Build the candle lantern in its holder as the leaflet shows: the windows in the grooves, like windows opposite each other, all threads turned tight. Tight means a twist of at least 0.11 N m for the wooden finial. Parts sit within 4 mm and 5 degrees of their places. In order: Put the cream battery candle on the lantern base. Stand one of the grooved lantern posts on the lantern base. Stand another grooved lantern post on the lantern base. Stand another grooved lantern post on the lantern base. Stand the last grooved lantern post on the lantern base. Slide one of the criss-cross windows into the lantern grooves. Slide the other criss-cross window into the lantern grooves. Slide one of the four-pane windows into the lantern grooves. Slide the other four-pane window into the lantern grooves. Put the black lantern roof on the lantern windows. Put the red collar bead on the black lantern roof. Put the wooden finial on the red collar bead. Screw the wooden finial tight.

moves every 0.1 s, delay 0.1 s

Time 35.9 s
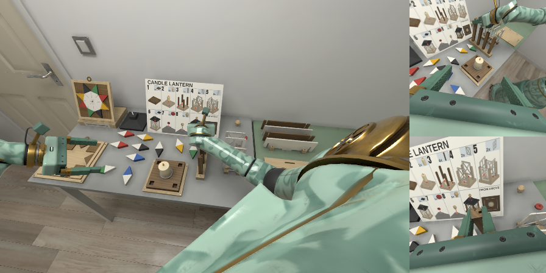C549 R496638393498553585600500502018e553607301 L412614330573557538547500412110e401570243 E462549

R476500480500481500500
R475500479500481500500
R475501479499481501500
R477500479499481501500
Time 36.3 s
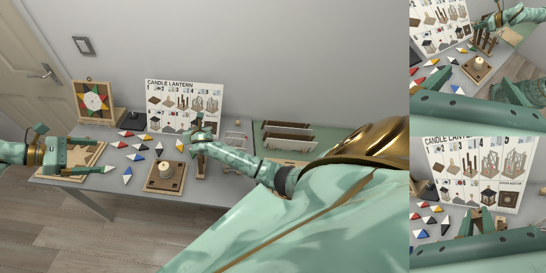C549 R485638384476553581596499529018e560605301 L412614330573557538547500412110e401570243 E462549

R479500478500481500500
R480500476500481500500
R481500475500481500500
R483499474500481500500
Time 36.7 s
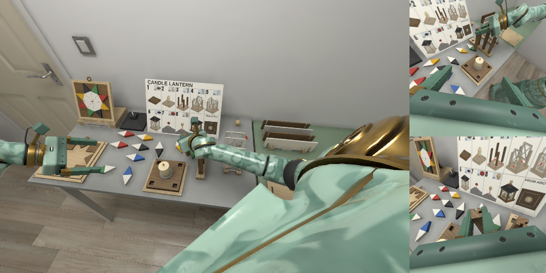C549 R476638375455553572584500554018e566602305 L412614330573557538547500412110e401570243 E462549

R485500473500481500500
R487500472499480501500
R489500471499480501500
R491499470500481500500
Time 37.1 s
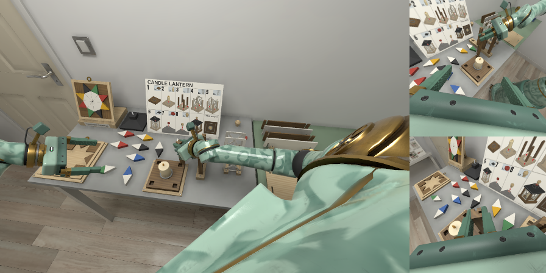C549 R470638363436553556566500575018e572597310 L412614330573557538547500412110e401570243 E462549

R492499469500481500500
R493499468500481500500
R494500468499481500500
R495500470499482500500
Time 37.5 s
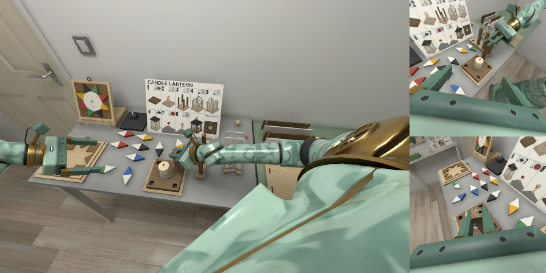C549 R466638350424553537543499590018e577591315 L412614330573557538547500412110e401570243 E462549

R495500472500483500500
R496499475500485500500
R497500479499487500500
R498503484499490500500
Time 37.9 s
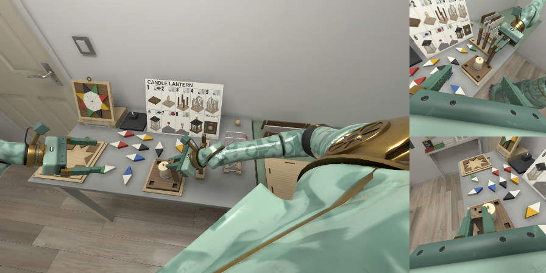C549 R464638338417553518521499598018e578585321 L412614330573557538547500412110e401570243 E462549

R499506489500493500500
R499505494
hold
hold
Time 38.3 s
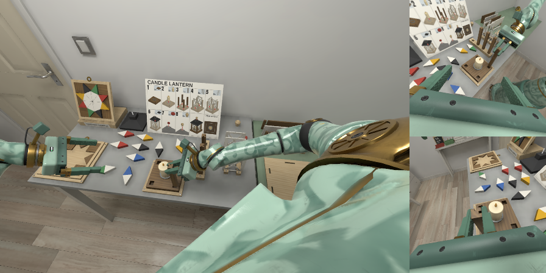C549 R464641334416553511513500599018e576582324 L412614330573557538547500412110e401570243 E462549

hold
R500500499
R498501499
R496503498501500500500
R497504499
R499504499
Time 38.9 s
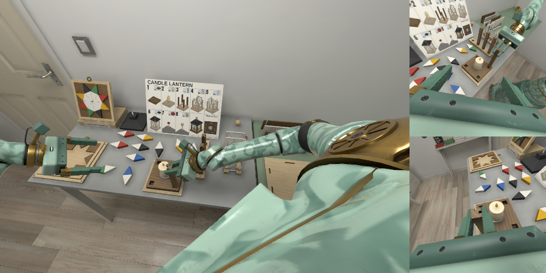C549 R463641334416553512513499599018e575583324 L412614330573557538547500412110e401570243 E462549

R500503500
R500502500
R500501500
R500502499
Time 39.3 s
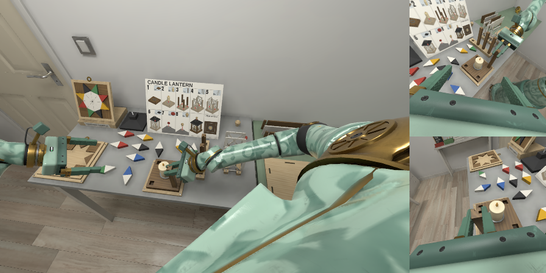C549 R462643334416553512513499599018e575584323 L412614330573557538547500412110e401570243 E462549

R501503499
R500505500
R500505500
R500505500
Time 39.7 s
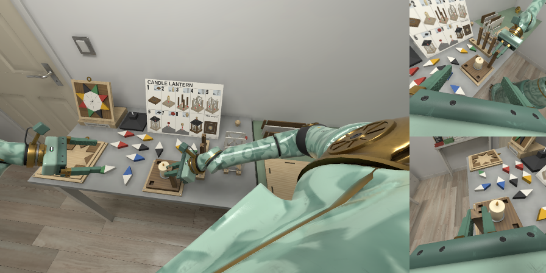C549 R463644334416553512513499599018e575585323 L412614330573557538547500412110e401570243 E462549

R500505499
R500504499
R500504500
R500505500
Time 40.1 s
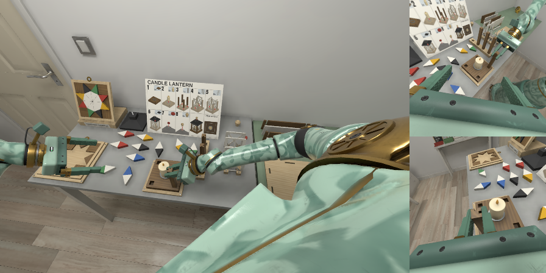C549 R462646334416553512513499599018e574586322 L412614330573557538547500412110e401570243 E462549

hold
R500501499
hold
hold
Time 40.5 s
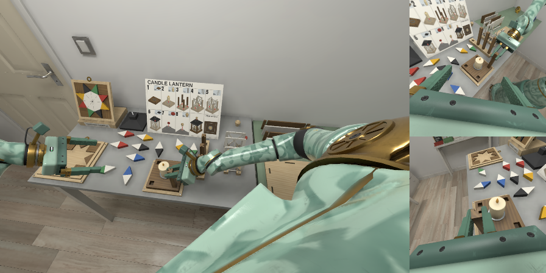C549 R462648334416553512513499599018e573587322 L412614330573557538547500412110e401570243 E462549

R500500500500500500521
hold
hold
hold
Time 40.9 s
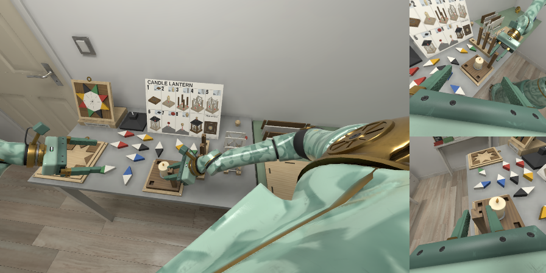C549 R462648334416553512513499599039e573587322 L412614330573557538547500412110e401570243 E462549

hold
R501500499
R501496499
R500487500e504495502
R500476500e506490506
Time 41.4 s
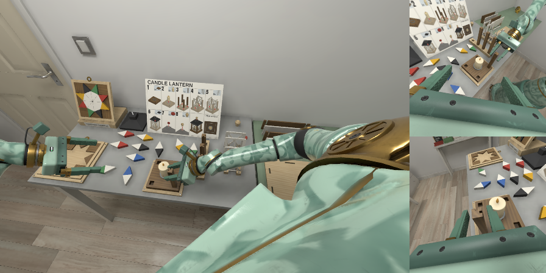C549 R463647334416553512513499599039e574587322 L412614330573557538547500412110e401570243 E462549

R502469500e509485509
R506468503e512481510
R515472509e517477509
R524480514499501502500
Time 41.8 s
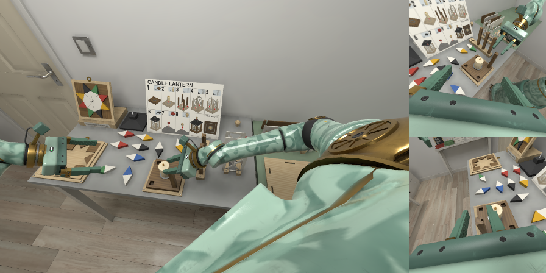C549 R464634335416553512513499599039e578581325 L412614330573557538547500412110e401570243 E462549

R531487518499501505500
R535492519499501507500
R535496519500500507500
R533500518500499503500
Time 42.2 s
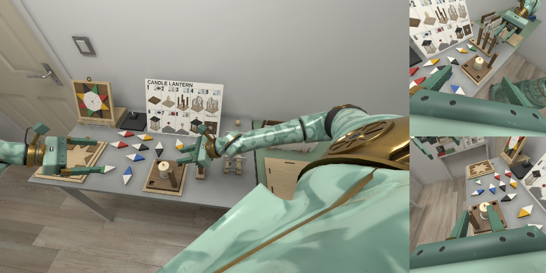C549 R478629342413548513515501599039e588571325 L412614330573557538547500412110e401570243 E462549

R531504516499498496500
R527506514499498491500
R522508511499498489500
R518510508499498488500
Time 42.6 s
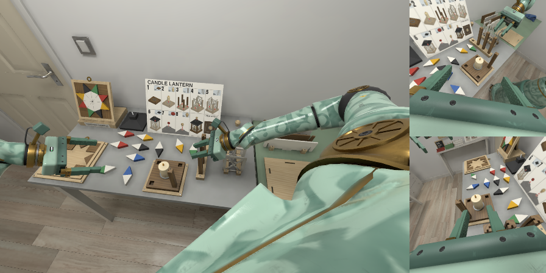C549 R490631349416553510512501599039e593560327 L412614330573557538547500412110e401570243 E462549

R513513505500499491500
R506515502
R501510499
R500503499
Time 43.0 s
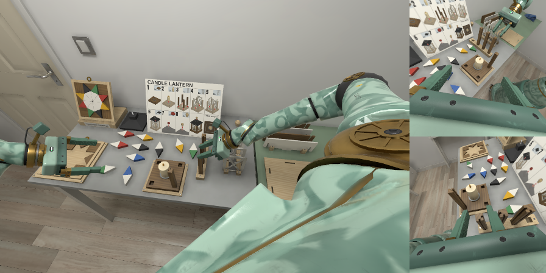C549 R494636351421561509511500599039e590554332 L412614330573557538547500412110e401570243 E462549

hold
hold
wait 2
R497507500500501500500
R493515500
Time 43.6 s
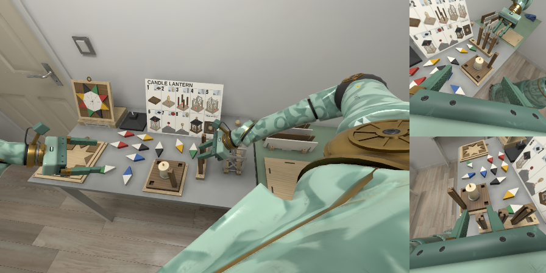C549 R494637351421561509511500599039e590555332 L412614330573557538547500412110e401570243 E462549

R493520500500501500500
R496520500
R499518500501501499500
R500514500
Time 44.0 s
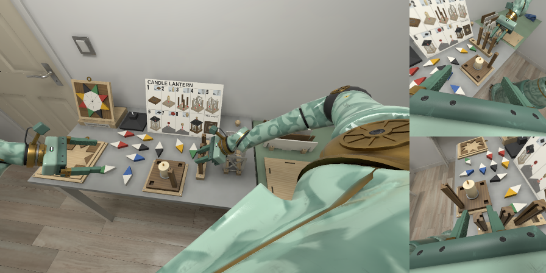C549 R492645351422561510512500599039e587562331 L413614330573557538547500412110e401570243 E462549

R500508499
hold
hold
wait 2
R500500500500500500461
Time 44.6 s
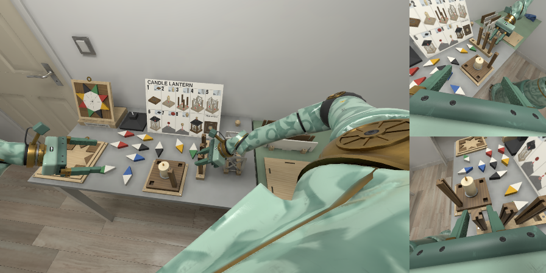C549 R491648351422562511513499599039e586566330 L412614330573557538547500412110e401570243 E462549

hold
R500499500
hold
hold
hold
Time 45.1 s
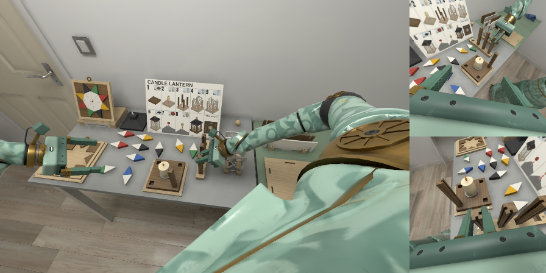C549 R491648351422562511513499599018e586566330 L412614330573557538547500412110e401570243 E462549

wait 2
R500498499
R501487499
R501474500
R500463500
R498457499
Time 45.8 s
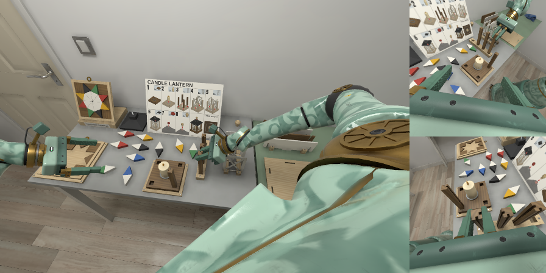C549 R492641351422562511513499599018e587561331 L412614330573557538547500412110e401570243 E462549

R489456497
R478461494
R464473491
R454486489
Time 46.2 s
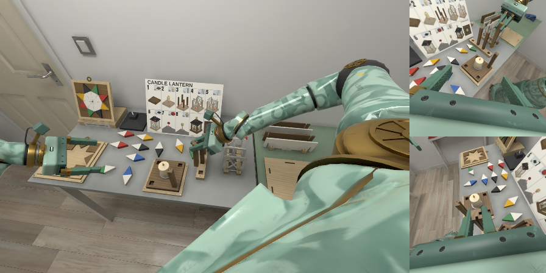C549 R485624350422562511513499599018e587548335 L412614330573557538547500412110e401570243 E462549

R449494487
R448497487
R448498487500500501500
R449499487
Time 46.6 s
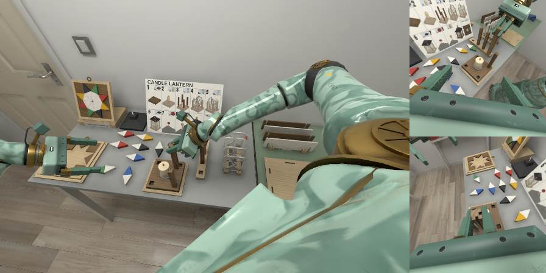C549 R464621344422562510513500599018e572552341 L412614330573557538547500412110e401570243 E462549

R449501487
R451504487
R459515489
R470526492
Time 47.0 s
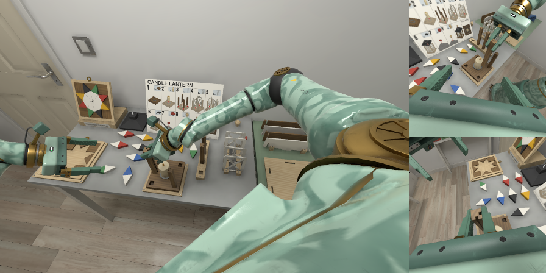C549 R442623339422561510513500599018e552558344 L413614330573557538547500412110e401570243 E462549

R485531496
R496531498
R501527499
R502522500
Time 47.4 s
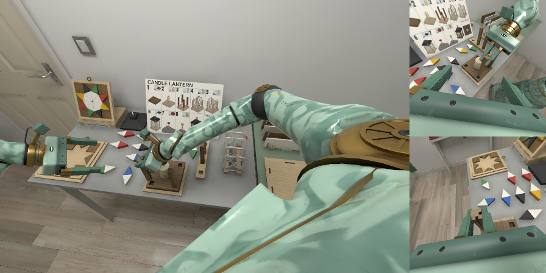C549 R436636337422561510513500599018e543567340 L412614330573557538547500412110e401570243 E462549

R501512500
R501504500
hold
hold
hold
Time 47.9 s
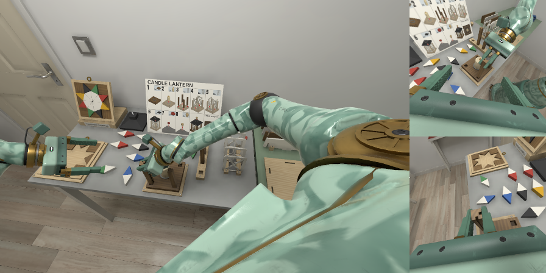C549 R436640337422561510513500599018e542572338 L412614330573557538547500412110e401570243 E462549

hold
R499501500
R498503499
R498504499500500499500
R499504499
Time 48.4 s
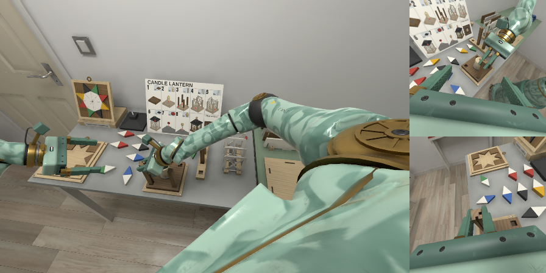C549 R436641337422561510513500599018e542572338 L412614330573557538547500412110e401570243 E462549

R500503499
R500502499
R500502500
R500502500
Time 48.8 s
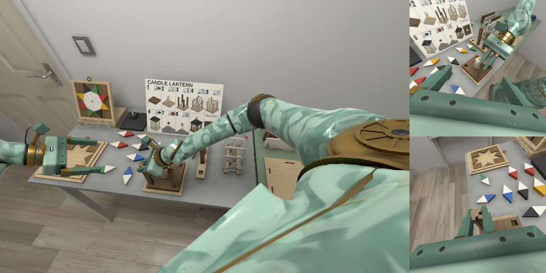C549 R435643337422562510513500599018e541573337 L412614330573557538547500412110e401570243 E462549

R501502500
R501503499
R500505499
R500505499
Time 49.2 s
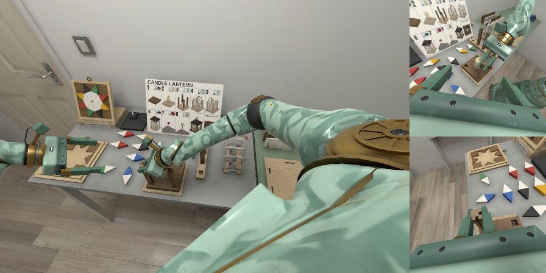C549 R436644337422562510513500599018e541573337 L412614330573557538547500412110e401570243 E462549

R500505500
R500505500
R500504499
R500504499
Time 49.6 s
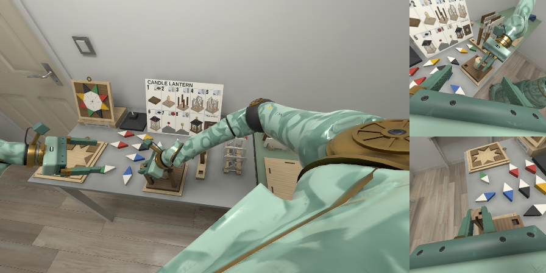C549 R436647337422562510513500599018e540575336 L412614330573557538547500412110e401570243 E462549

R501504499
R501503499
hold
R500500500
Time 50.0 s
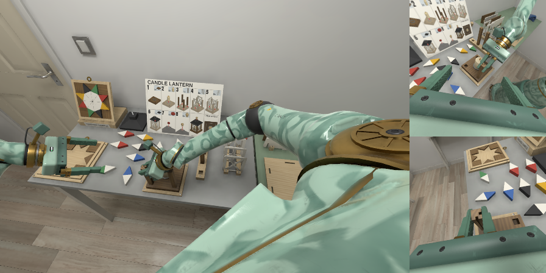C549 R436648337422562511513499599018e540576335 L412614330573557538547500412110e401570243 E462549

hold
R500500500500500500521
hold
hold
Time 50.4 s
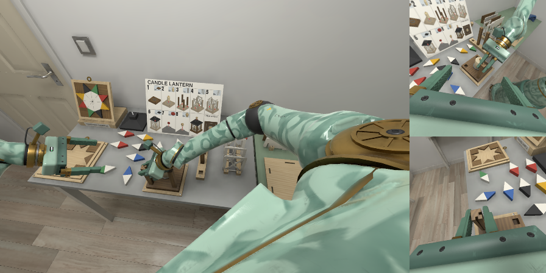C549 R436648337422562510513500599038e540576335 L412614330573557538547500412110e401570243 E462549

hold
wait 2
R500498499
R500488499e504495503
R501476501
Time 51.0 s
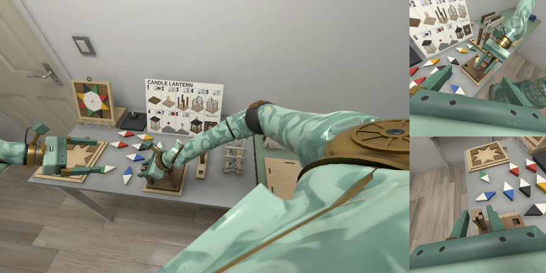C549 R436647337422562510513500599039e540576335 L412614330573557538547500412110e401570243 E462549

R503468503
R507468508
R516478520500500501500
R526490533500499502500
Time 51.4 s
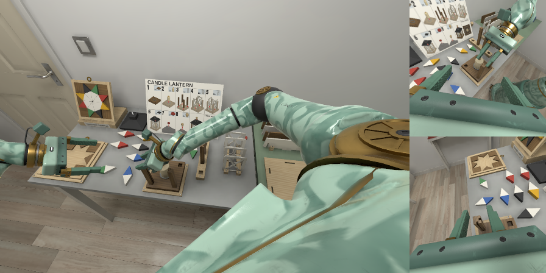C549 R438635340422561511513499599039e544568340 L413614330573557538547500412110e401570243 E462549

R532497540500499502500
R534499541500500502500
R535500539500500502500
R537499537500500502500
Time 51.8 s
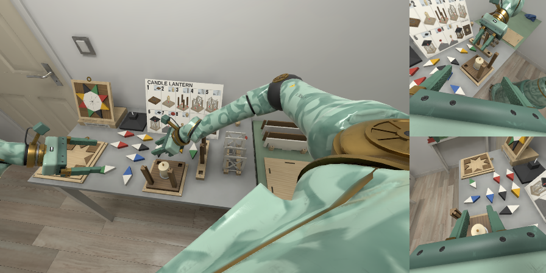C549 R451634356420559510513500599039e553561342 L412614330573557538547500412110e401570243 E462549

R541499533500499502500
R544499529500499502500
R547500524500500502500
R548499519500500502500
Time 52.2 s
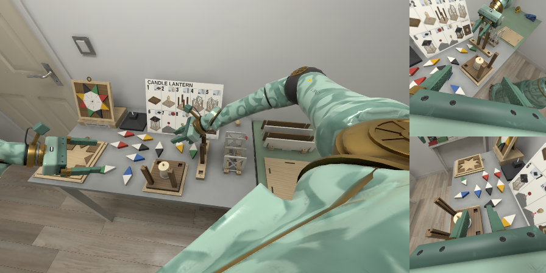C549 R469633370418557510512500599039e563556342 L412614330573557538547500412110e401570243 E462549

R547499516500500502500e527494493
R543499514500500502500e522494494
R538499512500500502500e518496494
R532500510500500502500e515498494
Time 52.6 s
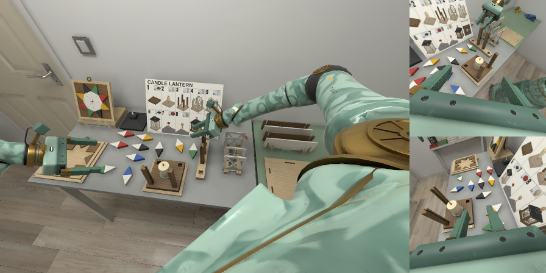C549 R488633377417554510512500599039e575554339 L412614330573557538547500412110e401569243 E462549

R522505507e507502496
R514510504e501506498
R505508501e498505499
R501503500
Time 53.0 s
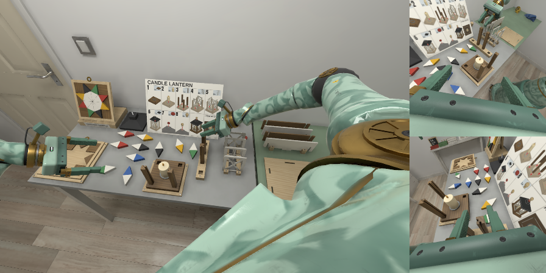C549 R497636380416553510512500599039e579555338 L412614330573557538547500412110e401570243 E462549

hold
hold
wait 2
R498508499501500500500
R495516499501501501500
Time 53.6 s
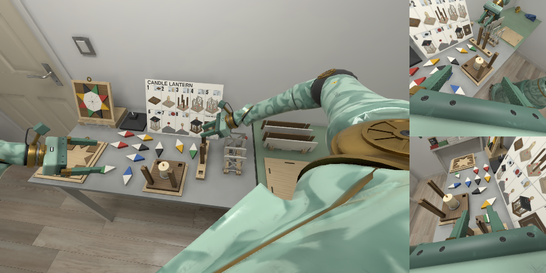C549 R497636380416553510512500599039e578555338 L412614330573557538547500412110e401570243 E462549

R495520499
R497519500501501500500
R499517500
R500514499
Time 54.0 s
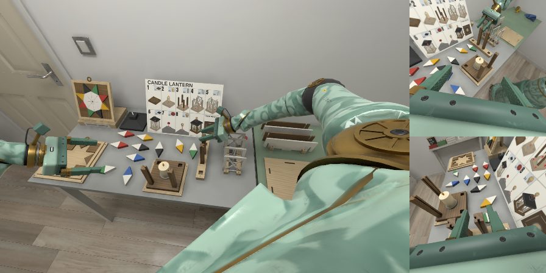C549 R495644380416553511513499599039e575562337 L412614330573557538547500412110e401570243 E462549

R500508499
R500502500
hold
hold
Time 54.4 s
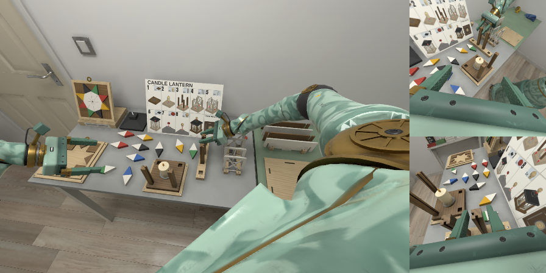C549 R495648380416553512513499599039e573565337 L412614330573557538547500412110e401570243 E462549

R500500499500500500461
hold
hold
hold
hold
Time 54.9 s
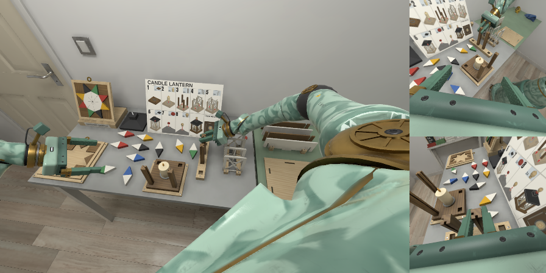C549 R495648380416553512513499599018e573565337 L412614330573557538547500412110e401570243 E462549

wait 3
R500497500
R500488500
R499479499
R490476497
R477480493
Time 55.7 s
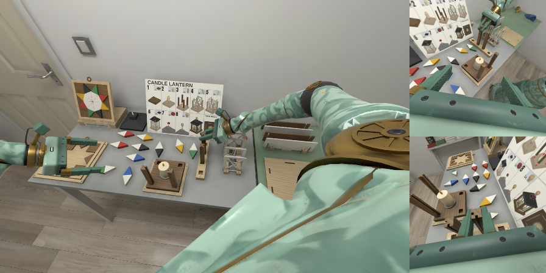C549 R495643380416553512513499599018e575562337 L412615330573557538547500412110e401570243 E462549

R463489489
R454496487e478503507
R450499486
R450500486
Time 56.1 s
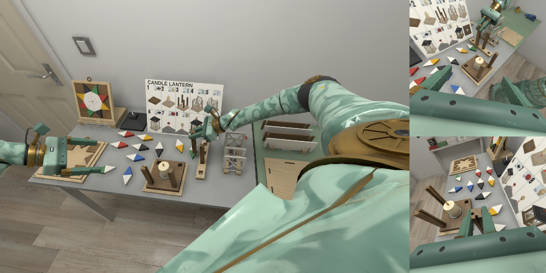C549 R481638376416553511513499599018e571560339 L412614330573557538547500412110e401570243 E462549

R451499485499500500500
R452499485
R454499487
R458500488
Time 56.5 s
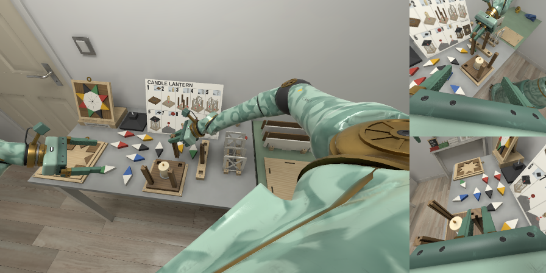C549 R459638370416553510512500599018e557564341 L412614330573557538547500412110e401570243 E462549

R464499490
R469500491
R477503493
R485506495
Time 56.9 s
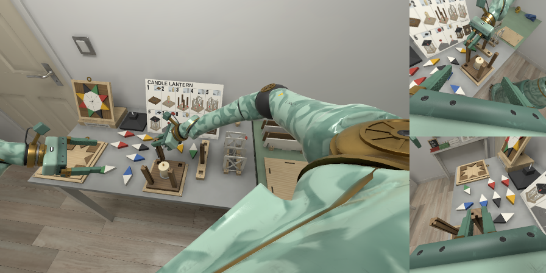C549 R443638365416553511513500599018e545567340 L412614330573557538547500412110e401570243 E462549

R493504498
hold
hold
R501500499
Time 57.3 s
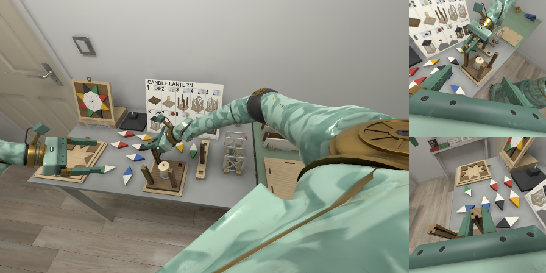C549 R439640364416553511513500599018e541569339 L412614330573557538547500412110e401570243 E462549

hold
hold
R501501499
R501503499
R500504499500501500500
